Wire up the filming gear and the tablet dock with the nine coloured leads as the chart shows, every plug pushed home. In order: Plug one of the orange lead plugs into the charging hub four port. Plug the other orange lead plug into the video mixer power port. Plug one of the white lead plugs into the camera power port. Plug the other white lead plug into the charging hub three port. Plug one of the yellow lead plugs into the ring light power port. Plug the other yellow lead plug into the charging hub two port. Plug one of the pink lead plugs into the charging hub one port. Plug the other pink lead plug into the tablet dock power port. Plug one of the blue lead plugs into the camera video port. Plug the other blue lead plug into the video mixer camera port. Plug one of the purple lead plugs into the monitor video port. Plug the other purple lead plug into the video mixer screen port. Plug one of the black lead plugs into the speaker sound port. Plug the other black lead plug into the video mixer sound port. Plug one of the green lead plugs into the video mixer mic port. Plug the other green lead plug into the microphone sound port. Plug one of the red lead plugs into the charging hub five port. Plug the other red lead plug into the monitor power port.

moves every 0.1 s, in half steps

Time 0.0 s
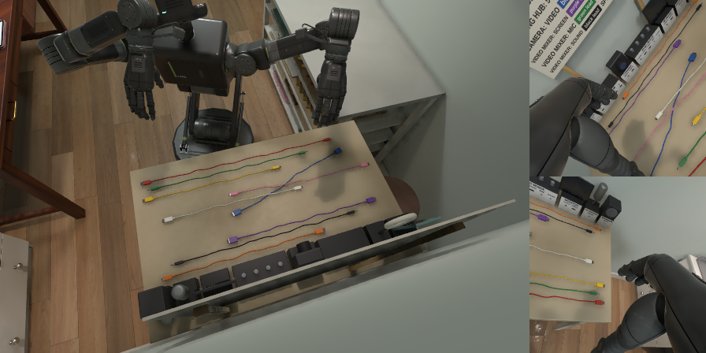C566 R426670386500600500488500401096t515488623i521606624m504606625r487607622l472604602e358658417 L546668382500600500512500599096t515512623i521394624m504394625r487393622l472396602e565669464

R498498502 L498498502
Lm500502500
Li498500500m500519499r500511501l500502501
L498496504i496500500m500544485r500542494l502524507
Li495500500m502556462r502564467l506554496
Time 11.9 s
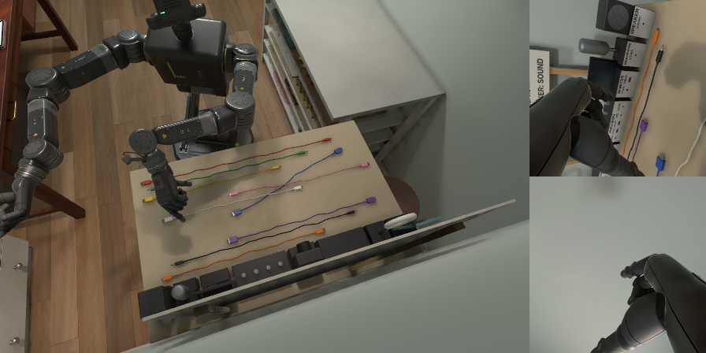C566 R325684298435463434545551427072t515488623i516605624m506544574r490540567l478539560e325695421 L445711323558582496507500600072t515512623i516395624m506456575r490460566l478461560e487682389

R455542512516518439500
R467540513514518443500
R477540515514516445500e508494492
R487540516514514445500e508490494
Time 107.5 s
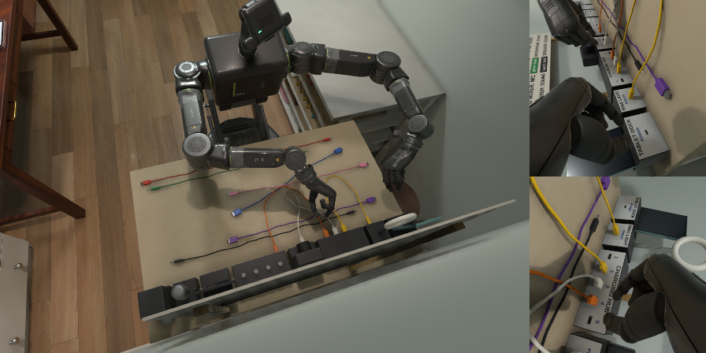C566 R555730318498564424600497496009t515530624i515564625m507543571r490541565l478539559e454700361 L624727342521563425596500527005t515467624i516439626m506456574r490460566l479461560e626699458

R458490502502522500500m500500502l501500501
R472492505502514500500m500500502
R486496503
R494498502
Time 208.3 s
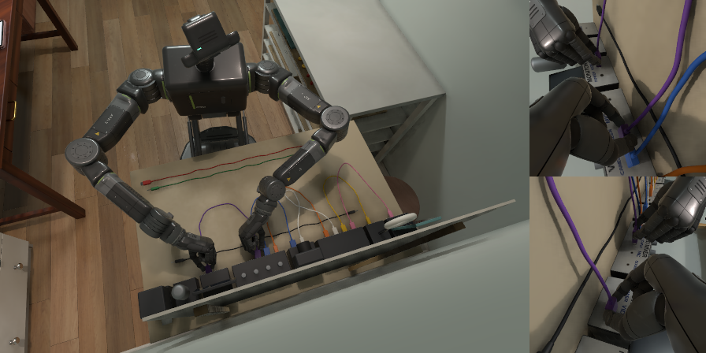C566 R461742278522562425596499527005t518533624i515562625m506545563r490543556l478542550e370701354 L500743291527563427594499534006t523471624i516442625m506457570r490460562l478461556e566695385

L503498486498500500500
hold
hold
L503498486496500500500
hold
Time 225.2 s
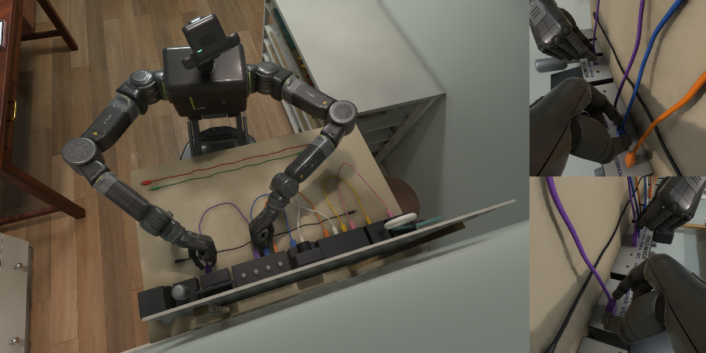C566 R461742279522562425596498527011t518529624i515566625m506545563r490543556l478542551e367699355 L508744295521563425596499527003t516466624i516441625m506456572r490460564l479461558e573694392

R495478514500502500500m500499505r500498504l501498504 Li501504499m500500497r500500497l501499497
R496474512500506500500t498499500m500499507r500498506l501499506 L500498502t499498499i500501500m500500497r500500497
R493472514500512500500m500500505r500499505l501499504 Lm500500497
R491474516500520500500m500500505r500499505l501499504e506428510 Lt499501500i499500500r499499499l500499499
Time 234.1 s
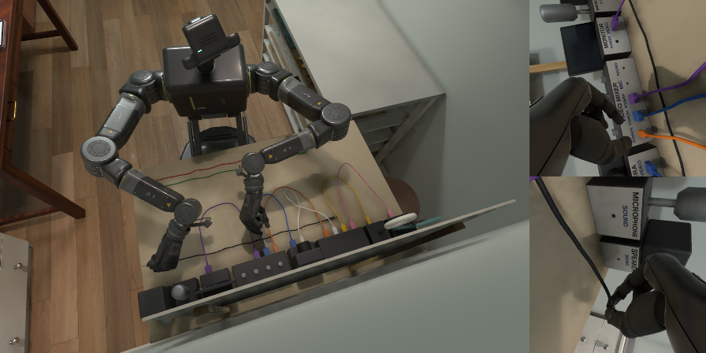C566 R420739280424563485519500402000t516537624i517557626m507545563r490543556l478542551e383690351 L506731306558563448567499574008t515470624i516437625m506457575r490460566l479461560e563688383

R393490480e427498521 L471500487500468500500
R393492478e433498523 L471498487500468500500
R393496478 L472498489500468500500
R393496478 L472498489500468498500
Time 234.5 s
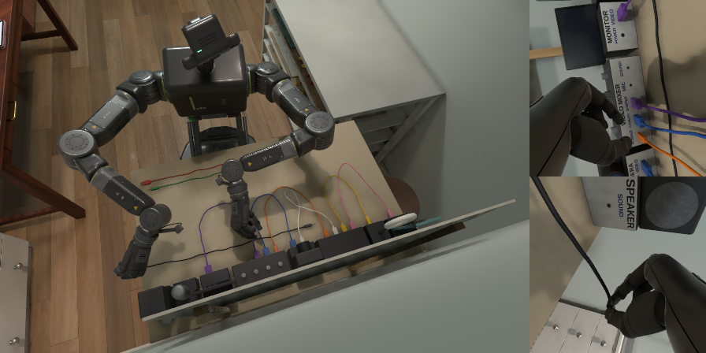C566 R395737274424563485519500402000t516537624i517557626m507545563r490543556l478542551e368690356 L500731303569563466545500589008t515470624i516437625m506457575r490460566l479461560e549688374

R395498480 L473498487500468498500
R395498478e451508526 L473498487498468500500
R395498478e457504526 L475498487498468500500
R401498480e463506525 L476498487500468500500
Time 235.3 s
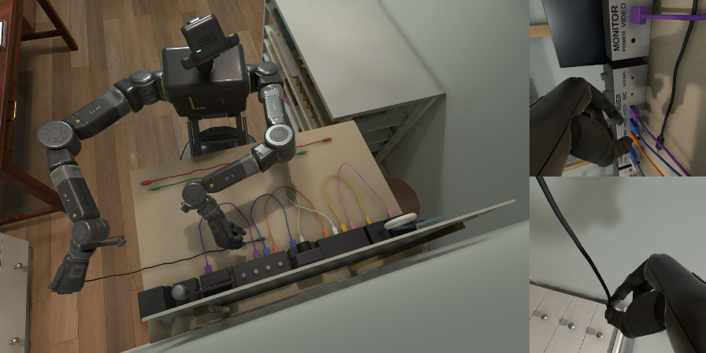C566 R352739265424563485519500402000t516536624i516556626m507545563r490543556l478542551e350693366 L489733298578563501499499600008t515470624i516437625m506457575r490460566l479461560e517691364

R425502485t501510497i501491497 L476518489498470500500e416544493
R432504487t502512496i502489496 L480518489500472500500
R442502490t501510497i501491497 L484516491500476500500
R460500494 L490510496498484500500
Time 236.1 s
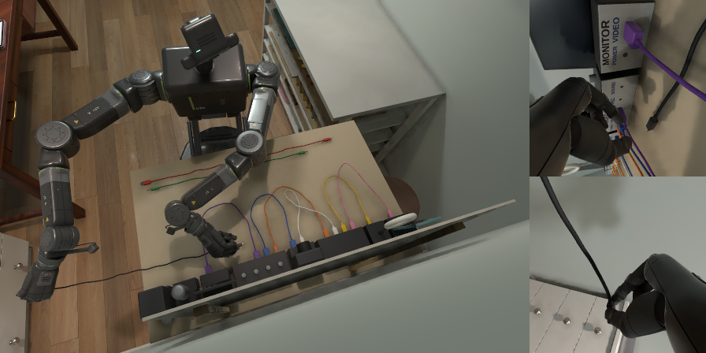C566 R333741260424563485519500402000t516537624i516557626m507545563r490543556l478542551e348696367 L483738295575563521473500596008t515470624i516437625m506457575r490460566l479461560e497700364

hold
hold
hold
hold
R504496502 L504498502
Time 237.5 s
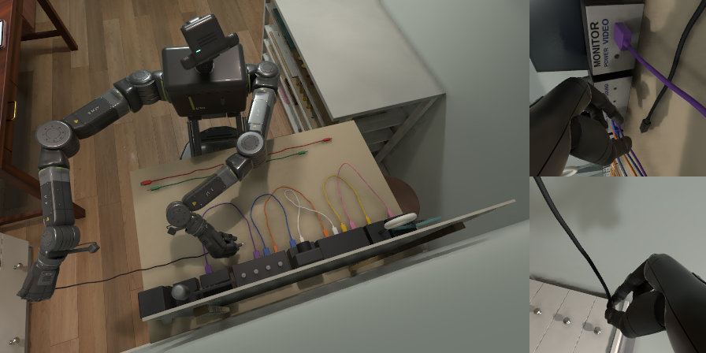C566 R334740261424563485519500402000t516537624i516557626m507545563r490543556l478542551e348696368 L483742295575563520475499597008t515470624i516437625m506457575r490460566l479461560e497701364

L496532504498504500500
L500530504e496530502
R502496502 L502524504e494528502
L502518504
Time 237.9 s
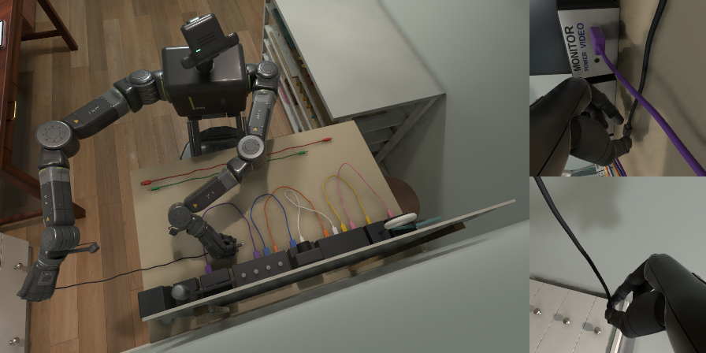C566 R334740261424563485519500402000t516537624i516557626m507545563r490543556l478542551e348696368 L482748295576563518476500597008t515470624i516437625m506457575r490460566l479461560e498706364

L502510502
L502502502
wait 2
Lt501497500i500502500
Lt500494500i500504500
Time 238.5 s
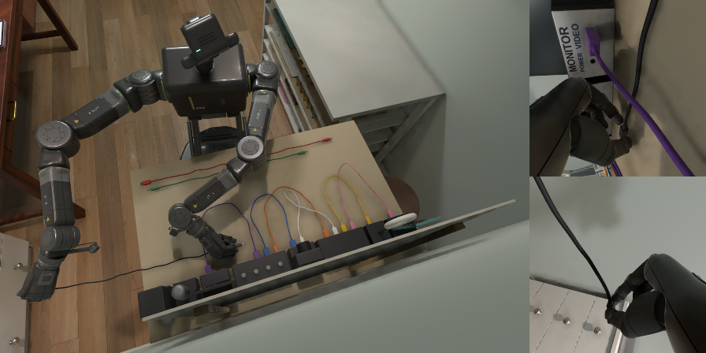C566 R334740261424563485519500402000t516537624i516557626m507545563r490543556l478542551e348696367 L482749295576563518476500597008t515470624i515437625m506457575r490460566l479461560e497707364

hold
Lt501495500i501505500
Lt501495500i501506500
Lt500495500i501507500
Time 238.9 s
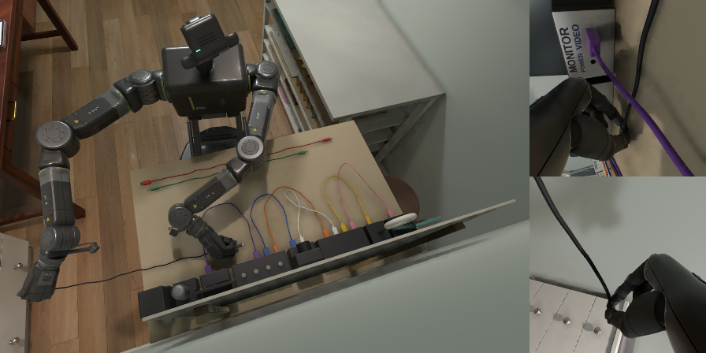C566 R334740261424563485519500402000t516537624i516557626m507545563r490543556l478542551e348696367 L482749295576563518476500597001t515464624i515439626m506457575r490460566l479461560e497707364

Lt500495500i501508499
Lt500497499i501507498
Lt501492497i502511496m500500498r500500498l500500498
Lt502488495i503515494m500500497r500500497l501500497
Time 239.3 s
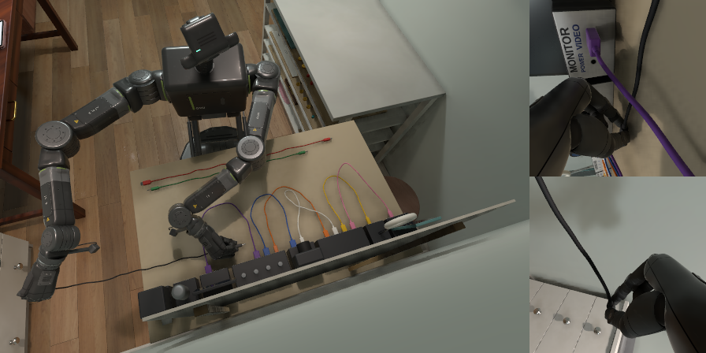C566 R334740261424563485519500402000t516537624i516557626m507545563r490543556l478542551e348696367 L482749295576563518476501597000t515463625i515441627m506457575r490460566l479461559e497707364

Lt502487495i503515494
Lt502487495i503516494m500500497r500500497l501499497
Lm500500497r500500497
L502498504m500500497l501500498
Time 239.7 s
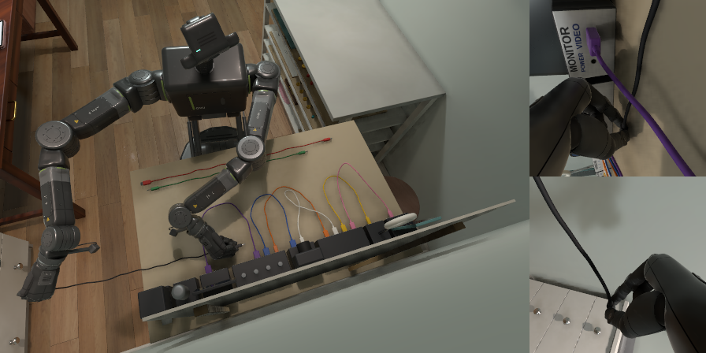C566 R334740261424563485519500402000t516537624i516557626m507545563r490543556l478542551e348696367 L482749295576563518476501597000t515461624i516442626m506456570r490460561l479460555e497707364

L502494504m500500497r500500497l500500498
L502488504
L502484504t501489497i502514496m500500497r500499497l500500498
L502488504t501493498i501509497m500500497l500499498
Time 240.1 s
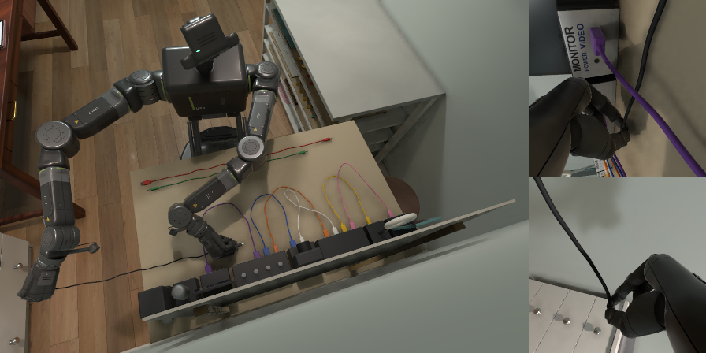C566 R334740261424563485519500402000t516537624i516557626m507545563r490543556l478542551e348696367 L482747295576563518476500597000t515462624i516442626m506456567r490460559l479460553e498706364

Lt501494499i501508498m500500497l500499499
Lt501493498m500499499r499499500
hold
L502496502t501490497i501509497l500500501
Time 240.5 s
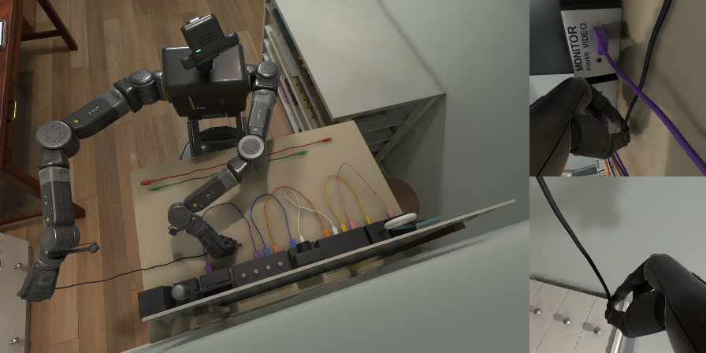C566 R334740261424563485519500402000t516537624i516557626m507545563r490543556l478542551e348696367 L482747295576563518476500597000t515463625i516442626m506456565r490458558l478459552e498706364

L502492502i501511496m500500499l500499500
R502492502 L502484504t501489496r500499499l500499499
R502488504500498500500 L502476504m500500498
R504484504500496500500 L502468502500504500500r500499498
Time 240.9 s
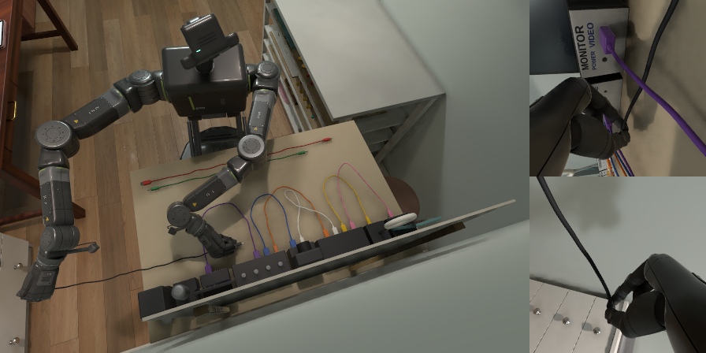C566 R334739261424563484520500402000t516537624i516557626m507545563r490543556l478542551e348695368 L482744295576563518476500597000t515462624i516443626m506455564r490458557l478458552e498705364

R508484504500490500500 L502468502500510500500
R512484506500482500500 L504472504498516500500
R518486509498474500500 L502482506498524502500
R522488509498466498500 L502490506498530502500
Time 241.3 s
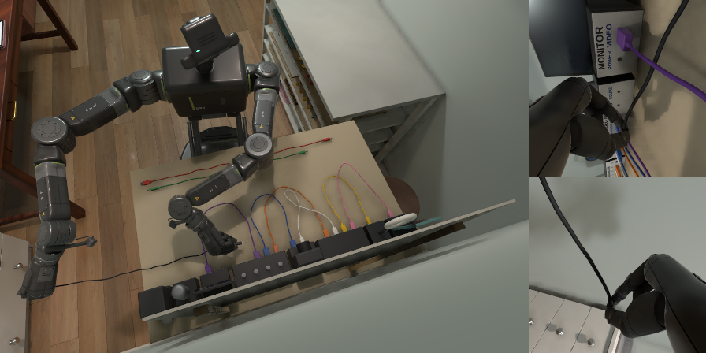C566 R336737261426563475532500405000t516537624i516557626m507545563r490543556l478542551e344695371 L482739295577563509488501599000t515462624i516442626m506455563r490457556l478458551e505702363

R526488511500462498500 L502494506498534502500
R530484511500462500500t501511497i502490497 L504496504498536500500
R540478512498462500500t500510497i501491497 L504494504500536500500e556488502
R546474512498460498500t501511497i502490497e483490521 L504492506500536502500
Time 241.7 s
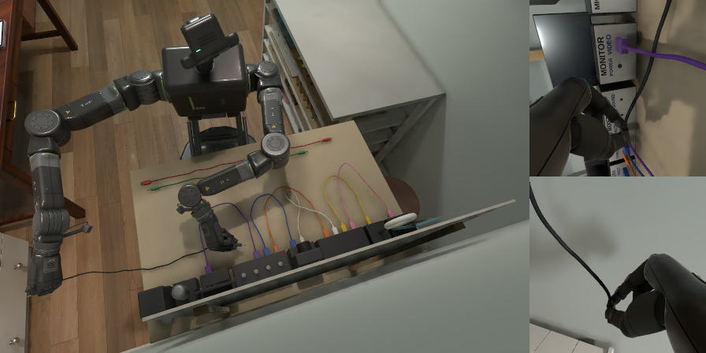C566 R343734262436563455557499418000t515537624i516557626m507545563r490543556l478542551e338695378 L482739295577563488514502599000t515462624i516442626m506455563r490457556l478458551e518700363

R550470512500460498500t500509497 L502488506498536502500t502488496i502512496
R553466514500460498500t501511496i502488496 L502486506498536502500
R561472514500460498500t501513495i502486495 L504490506498536502500t502490497i502510497l500500499
R565478515500462498500t502515495i502484494 L504492506498536502500
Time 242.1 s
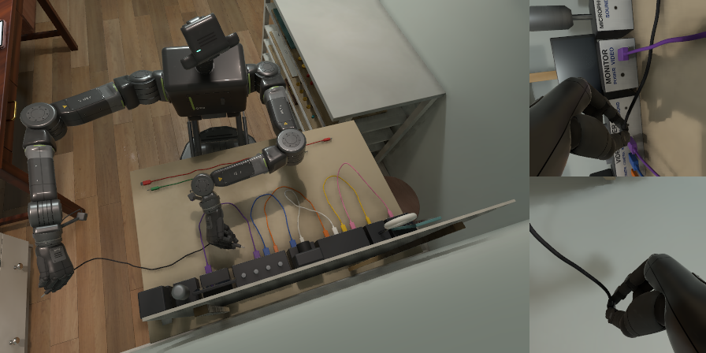C566 R355728264453563439578498438000t515538624i516557626m507545563r490543556l478542551e335693382 L482737295570564467540503592000t515462624i516442626m506455563r490457556l478458551e530698365

R573484517500462500500t502517494i503482493 L504494506498536500500
R579490519500460500500t503519493i504480492 L504494504500534500500
R583494519498460498500t503519492i504479491e504504492 L504496504500534502500
R587496520498460498500 L504498506498536502500
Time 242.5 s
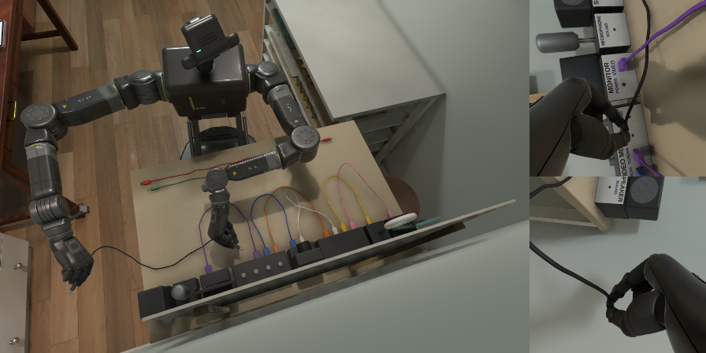C566 R372726267472563428593497462000t514539624i521557626m507545563r490543556l478542551e335694382 L482736295559563450562504578000t516462624i516442626m506455563r490457556l478458551e541698369

R589496520500460500500 L504498506498538502500t501489497i501512496e549498522
R589498522500460500500t506516494i502483493 L504498504498538502500t501490497i501511496
R585500519500462498500t506518493i503481492 L506496504498534502500t501489496i501512496
R585504517500462498500t506517494i502483493 L506500504498534500500t502486495i503514495
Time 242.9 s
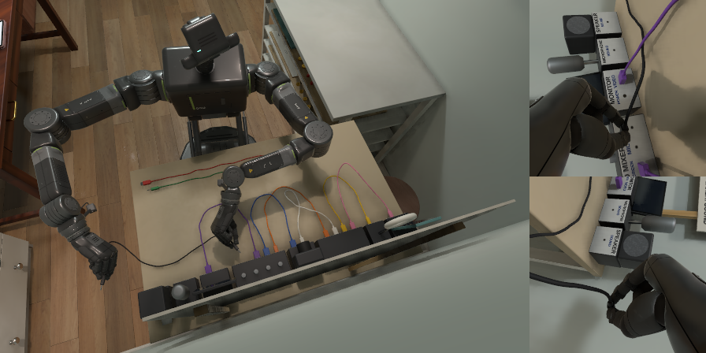C566 R391727270494563423599497490000t514538624i518557626m507545563r490543556l478542551e337696378 L482736295543563435580506559000t515462625i516442626m506455563r490457556l478458551e552698374

R583510517498466500500t504511497i499489496r499500499l500500499 L504498500498532500500t502489497i502511497
R579516517498468500500t504509497i500491497e523516473 L506500498500528502500
R575524517500472498500e525516471 L506500498500526502500t501490497i501511496
R573528515500474498500e527520471 L506502496498524500500
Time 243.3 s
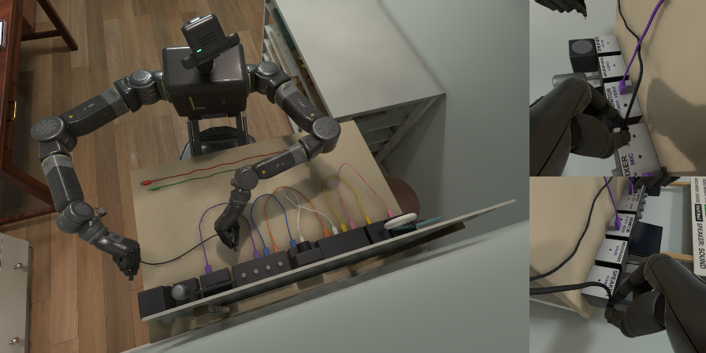C566 R408730273513562423599496513000t516537624i516557626m507545562r490543556l478542550e342700373 L482736295528563427591506540000t516462625i516442627m506455563r490457556l478458551e558698378

R565534515500478500500 L506506494500520500500
R554532510500482500500 L506510494500518502500
R538532504500486500500 L504518494500512502500
R526530497500492500500 L504522492500508500500
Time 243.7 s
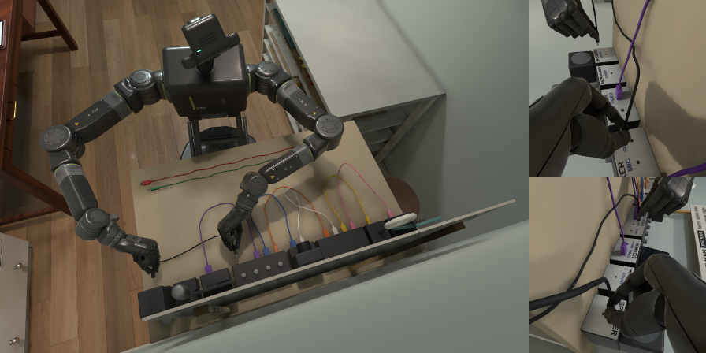C566 R420738275524563426596496527000t517537624i516557626m507545562r489543555l478542550e346705368 L482739293518562424596507528000t516462625i516442626m506455563r490457556l478458551e561699380

R514524493 L504520490
R508516492 L504516492
R502506494 L502508496
R502500498 L502502498
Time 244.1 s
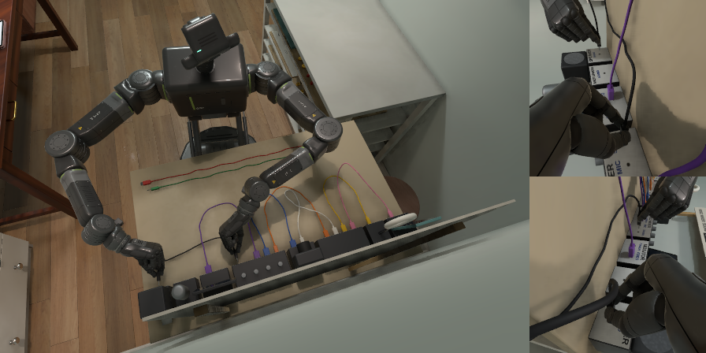C566 R422742273524563426596496528000t517537624i516557626m507545562r489543555l478542550e349707366 L483743291517562424596507527000t516462625i516442626m506455563r490457556l478458551e560701379

R502498500t500509497 L502498498
hold
hold
hold
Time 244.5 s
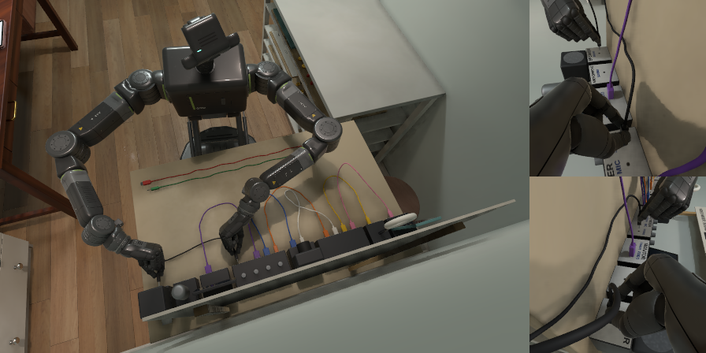C566 R422742273524563426596496528000t516537624i516557626m507545562r489543555l478542550e349708366 L483743290517562424596507527000t516462625i516442626m506455563r490457556l478458551e560701379

hold
hold
R500496500496496500500 L502498502500504496500
R500496498494492500500 L502498500502508494500
R500498496494490502500 L502496498504508492500
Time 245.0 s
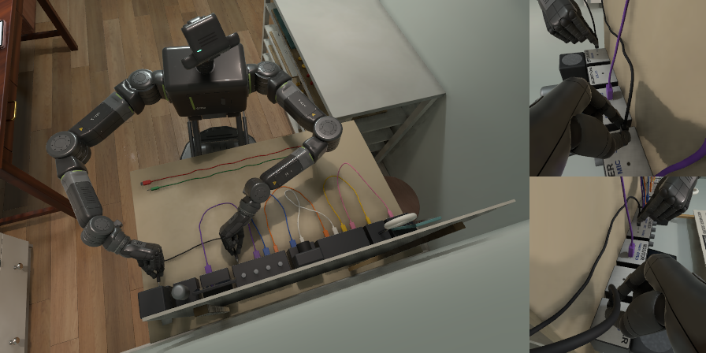C566 R422742272527561425595496531000t516537624i516557626m507545562r489543555l478542550e349709366 L483743290516562424597504524000t516462625i516442626m506455563r490457556l478458550e560699379

R502498492494492502500 L502496496504508492500
R504498492496494502500 L504496494
R502498492 L504498494
R502496494 L504498494500502500500e492490496
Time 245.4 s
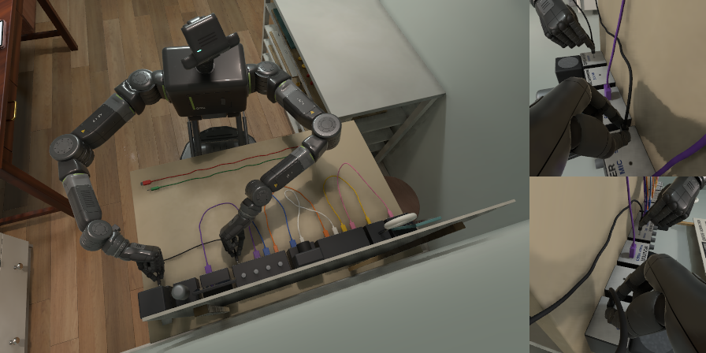C566 R423742270529559425594498535000t516537624i516557626m507545562r489543555l478542550e351710365 L484743289516563424598500521000t516462625i516442626m506455563r490457556l478458551e558695378

R502496494 L504496494e492488496
R502496494 L504496494
R502498492498498500500 L506500494
Rt501511496i502489496 L506498494t500488496i502512496
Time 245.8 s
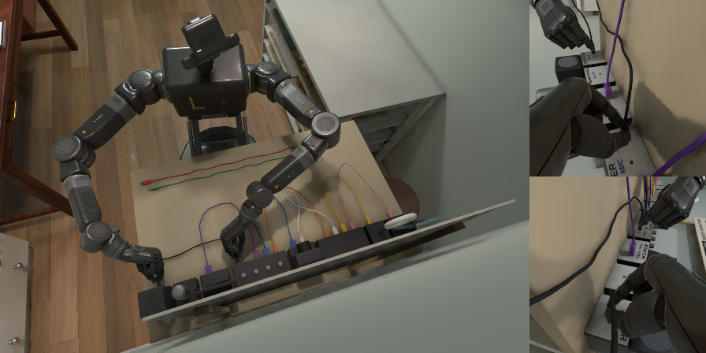C566 R423742269530559425593498536000t516537624i516557626m507545562r489543555l478542550e353710363 L484742287515563424598500520000t516462625i516442626m506455563r490457556l478458550e558693378

Rt501513495i503486495 L506498494500500500500t499486495i502514495
R502498496t501515494i503484494 L504500496t500485494i503516494
Rt501517494i503482493 Lt500483493i503518493
Rt501518493i502480492 Lt500481492i503520492
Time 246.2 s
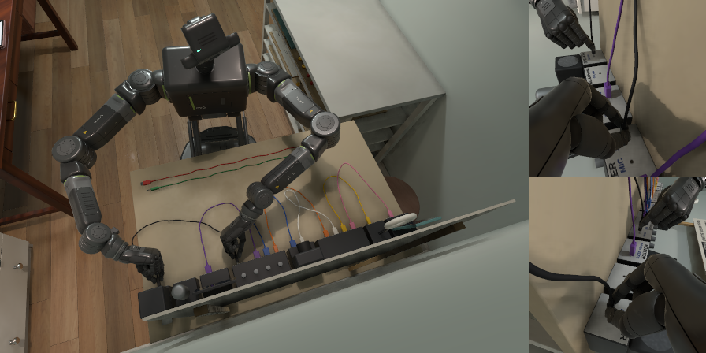C566 R423742269530559425593498536000t517538623i517557626m507545563r489543555l478542550e353711363 L484742287515564424598500519000t516462624i516442626m506455563r490457556l478458551e557693378

Rt501519493i503479492 Lt500480492i503522491
Li504522491
hold
hold
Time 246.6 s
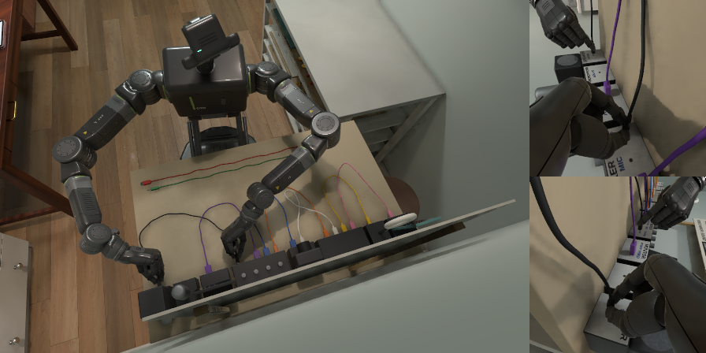C566 R423742268530559425593499536000t516538624i518557627m507545562r489543555l478542550e353711363 L485743287515564424598500520000t515461624i521443626m506455563r490457556l478458551e557693378

R502498500
Lt503481492
Rt502519492i502478490l501500501 Lt504477490i501525488
R504498494500502500500t503526488i503471485 L504498492500498500500t505473487i502530485
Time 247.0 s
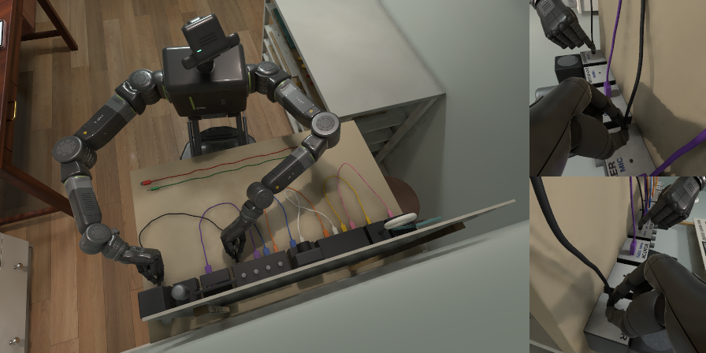C566 R423742268530559425593499536000t516539624i517557627m507545562r489543555l478542550e353711363 L484742287515563424598500520000t514460624i519442626m506455563r490457556l478458551e557693378

R506498488498504500500t503527487i504470485 L504498490500494500500t505472487i503531484
R507498484496506500500 L502498490500492500500t506472487
R507500484 L504498488500492500500
R505500486496504498500 L505500486500492500500
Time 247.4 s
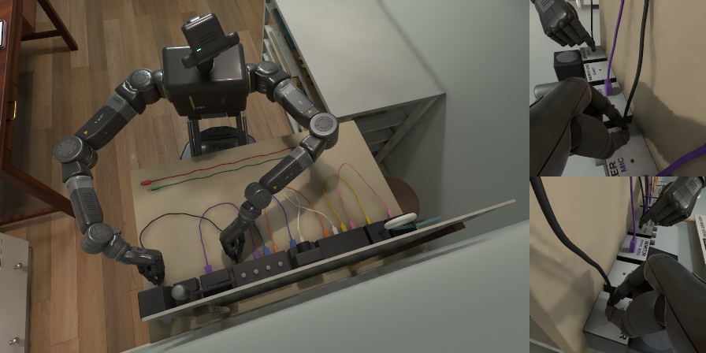C566 R424742268528558424594499534000t517539623i517557626m507545562r489543556l478542551e354711362 L484742286518564425597500524000t516461624i517443626m506455563r490457556l478458551e556693377

R505500486496504498500 L507500486498494500500
R503502486496502500500 L511502486496498500500
R503502486496498500500 L515502487496504498500
R503500486498494500500 L517500487498506498500
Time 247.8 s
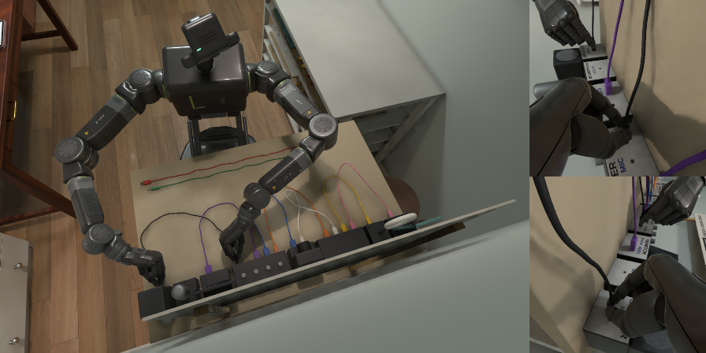C566 R424742267529557423594498534000t517539623i517557626m507545562r489543556l478542551e355712362 L484742286518563425597500524000t519461624i516443626m506455563r490457556l478458551e556694377

R501498486500494500500 L515498487500506500500
R503498486504498502500 L512500488504500502500t500471486i505530485
R505496486506504502500 L511498486506494502500
R507498486502510502500 L509500486504490500500
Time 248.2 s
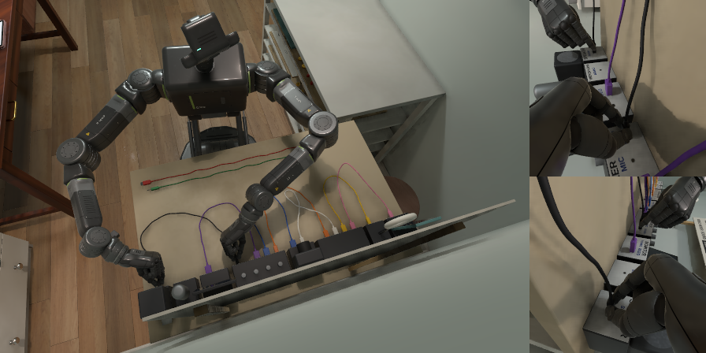C566 R424742266530559425593498536000t517539623i517557626m507545562r489543556l478542551e357711361 L484742285516565426598501522000t519461624i517443626m506455563r490457556l478458551e555692377

R509498486498512500500 L509500486498488498500
R507500486494506498500t501525488i505469484 L509502486496494498500
R505500486494500498500 L511502486496500500500
L513502486496502500500t498471486
